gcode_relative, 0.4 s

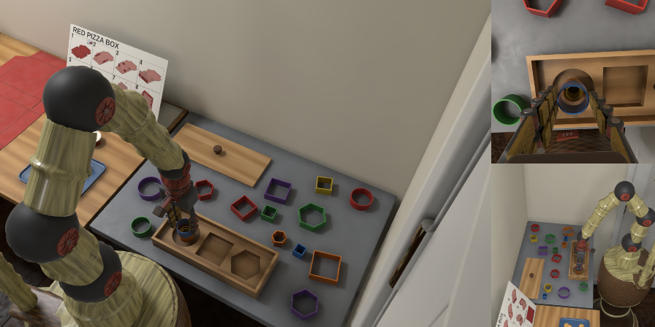R 344 -43 85, 0 0 -100, -16 -99 0, 49. Base. Camera -272 -452 1253, 59 21 -78, 34 -94 0

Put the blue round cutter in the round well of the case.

G91 G1 X0.6 Y-0.3 Z-9.8 A0.0 B0.0 C0.0 S44.3
